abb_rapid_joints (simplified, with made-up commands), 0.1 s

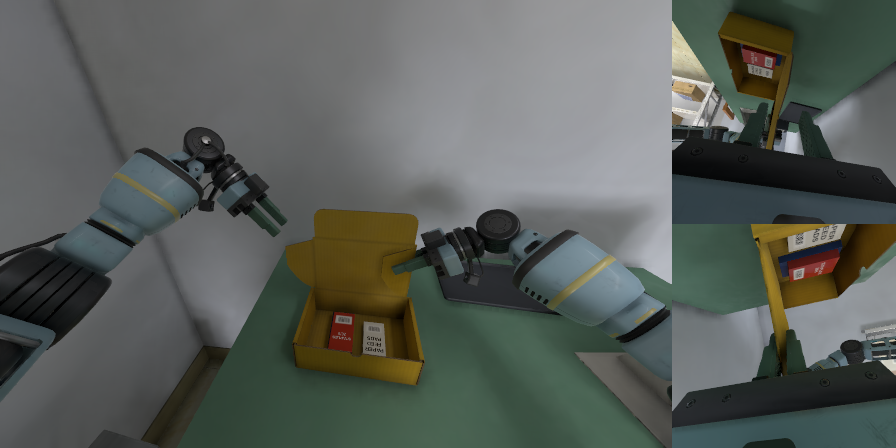R joints 101 32 -64 70 122 -68 118, 626 -86 174, 1 87 -50, -100 1 -1, 8. L joints 112 29 -51 56 -78 99 -58, 637 191 260, -1 -65 -76, 100 -1 0, 42. Torso joints 405. Base. Camera 204 10 499, 88 10 -47, 11 -99 0
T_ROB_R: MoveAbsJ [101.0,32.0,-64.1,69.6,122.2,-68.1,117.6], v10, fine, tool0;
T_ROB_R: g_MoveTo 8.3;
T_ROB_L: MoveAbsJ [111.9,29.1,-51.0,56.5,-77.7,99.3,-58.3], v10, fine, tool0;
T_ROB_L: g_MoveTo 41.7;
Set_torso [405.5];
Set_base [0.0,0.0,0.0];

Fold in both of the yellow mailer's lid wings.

T_ROB_R: MoveAbsJ [101.0,32.1,-64.2,69.6,122.1,-67.9,117.7], v10, fine, tool0;
T_ROB_R: g_MoveTo 0.4;
T_ROB_L: MoveAbsJ [113.1,26.4,-55.1,51.1,-82.5,99.9,-62.3], v300, fine, tool0;
T_ROB_L: g_MoveTo 19.7;
